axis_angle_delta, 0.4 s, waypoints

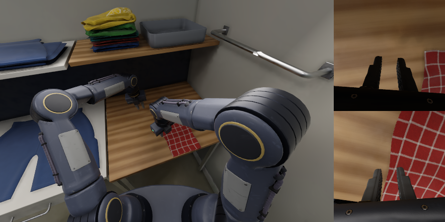R 399 18 840, 15 -2 -99, 63 -77 11, 23. L 597 171 834, 14 -10 -98, 17 -98 13, 23. Base. Head 0 47. Camera 53 1 1383, 68 0 -73, 0 -100 0

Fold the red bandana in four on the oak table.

right position: 8.3 -4.1 0.6; rotation: 0.28 0.08 0.96 20.5
left position: -1.0 -3.2 0.3; rotation: 0.23 0.15 -0.96 28.0
base: 0.0 0.0 0.0
